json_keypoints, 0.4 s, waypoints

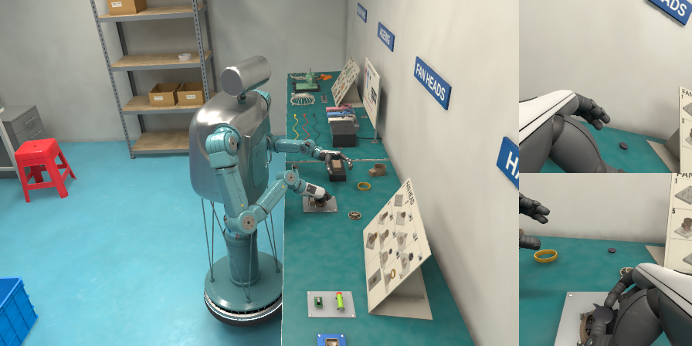R 403 17 37, 12 56 -82, 98 -19 1, 12, tips 19 27 107, 18 64 107, 7 45 63. L 471 140 127, 44 -82 -37, -90 -39 -21, 73, tips 15 -3 124, 24 -91 125, 7 -91 126. Base. Camera 649 -1467 1045, -29 82 -50, 95 30 -7
{"right": {"points": [388.4, -49.4, 135.3, 387.1, 20.4, 36.4, 418.7, 14.1, 36.8], "thumb": [19.0, 27.2, 106.6], "index": [18.4, 64.1, 107.0], "middle": [6.7, 44.8, 62.9]}, "left": {"points": [418.1, 238.5, 171.0, 428.5, 122.0, 117.1, 512.5, 158.1, 136.3], "thumb": [15.3, -2.8, 124.2], "index": [24.1, -91.1, 125.5], "middle": [6.6, -91.3, 125.5]}, "base": [0.0, 0.0, 0.000]}

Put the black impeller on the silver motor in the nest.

{"right": {"points": [389.0, -49.8, 124.3, 392.7, 17.8, 24.7, 412.3, 13.8, 24.7], "thumb": [17.7, 32.5, 105.0], "index": [18.9, 57.7, 105.5]}, "left": {"points": [419.4, 238.6, 170.3, 429.5, 122.1, 116.4, 513.9, 158.3, 135.5], "thumb": [15.4, -2.4, 124.2], "index": [24.0, -91.7, 125.5], "middle": [6.6, -91.5, 125.5]}, "base": [0.1, 0.0, 0.000]}
